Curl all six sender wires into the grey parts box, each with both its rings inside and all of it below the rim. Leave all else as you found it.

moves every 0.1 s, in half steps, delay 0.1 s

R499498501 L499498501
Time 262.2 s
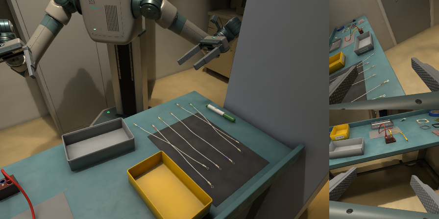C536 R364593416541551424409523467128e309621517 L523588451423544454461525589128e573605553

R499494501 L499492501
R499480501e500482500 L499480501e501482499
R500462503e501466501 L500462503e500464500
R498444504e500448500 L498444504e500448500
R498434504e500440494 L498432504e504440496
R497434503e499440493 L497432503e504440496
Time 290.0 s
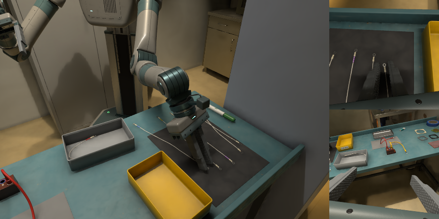C536 R364571416541551424409523467128e308598517 L534624350539586467435500424005e480587451

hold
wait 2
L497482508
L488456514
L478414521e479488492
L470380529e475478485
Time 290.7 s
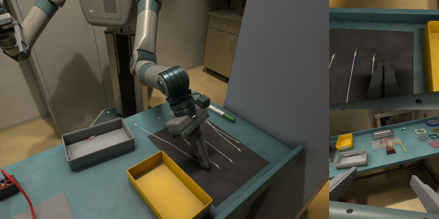C536 R364571416541551424409523467128e308598517 L533621351539586467435500424003e478587451

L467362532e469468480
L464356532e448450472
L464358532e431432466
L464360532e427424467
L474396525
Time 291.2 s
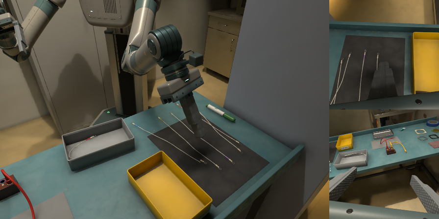C536 R364571416541551424409523467128e308599517 L526596357539586466435500424000e471581447

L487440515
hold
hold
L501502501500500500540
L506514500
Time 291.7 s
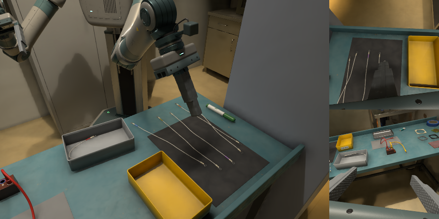C536 R364571416541551424409523467128e308598517 L523583360539586467435500424000e464573444

L509532497
L517560492
L521582488
L527598485
L527600485e526540519
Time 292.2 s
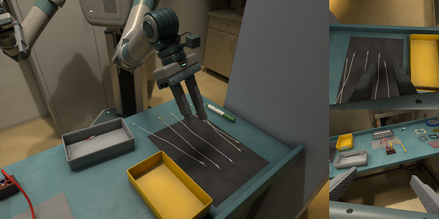C536 R364571416541551424409523467128e308598517 L525592358539586467435500424040e466576446

L526598486
L524590488
L519570490
L513548493
L509526497
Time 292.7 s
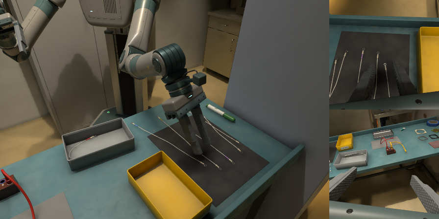C536 R364571416541551424409523467128e308599517 L531613355539586467435500424040e471584450

hold
hold
hold
L500506500500500500480
L501518499500498500500
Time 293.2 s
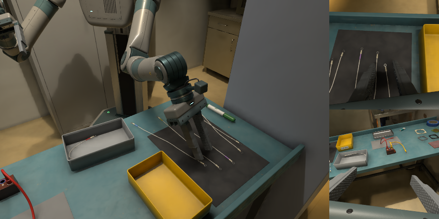C536 R364571416541551424409523467128e308599517 L531615354539586467435500424040e471585450

L504534499
L506544497499496499500
L506542497
L503532497
L503516500499498501500
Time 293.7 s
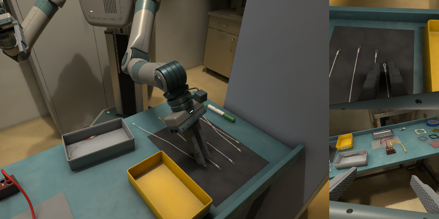C536 R364571416541551424409523467128e308599517 L532622353540586468437500423020e472586451

hold
L500502503499500501480
L500502503500500500500
hold
hold
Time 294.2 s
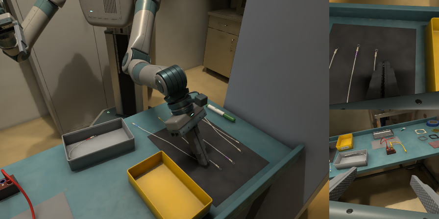C536 R364571416541551424409523467128e308599517 L533624353540585467437499422003e472587451

hold
hold
L493480504
L486452511e492492497
L477412519
L471382528
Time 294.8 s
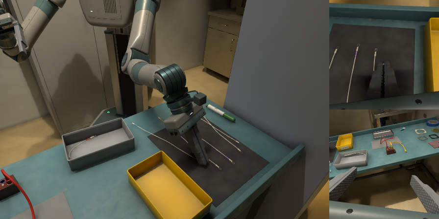C536 R364571416541551424409523467128e308599517 L531622354540586467437500422003e471586451

L465364530
L463358533
L463356533e471448473
L464360532e471444473
L468364530e460428469
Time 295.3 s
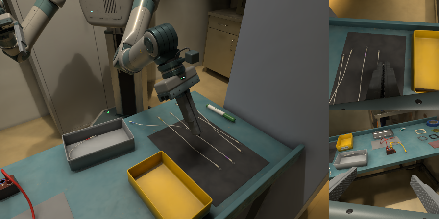C536 R364571416541551424409523467128e308598517 L524595359540585467437499422003e464579448

L473368526e458420468
L478378521e462418470
L486390514e467416471
L490404504e474422475
L489414500
